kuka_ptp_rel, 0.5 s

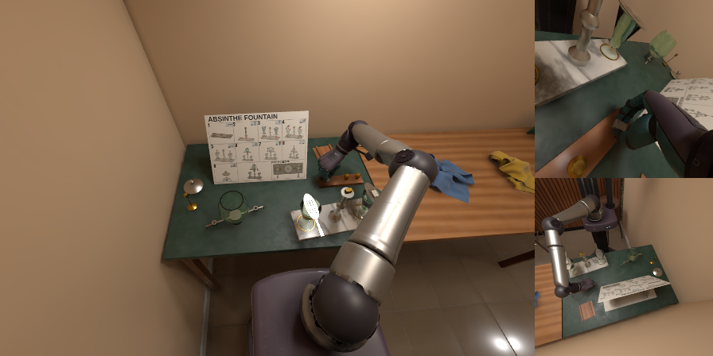R joints 42 80 46 50 -20 87 -129, 575 -162 39, 0 -1 -100, -44 90 -1, 15, tips 15 30 125, 24 59 126, 7 60 125, -10 41 59, -22 40 54. Torso joints 777. Base. Camera 18 146 795, 60 -5 -79, -8 -100 0

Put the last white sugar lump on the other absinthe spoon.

PTP_REL {A1 5.80, A2 -11.28, A3 2.65, A4 14.13, A5 4.32, A6 -3.26, A7 7.11}
GRIP(0.3)
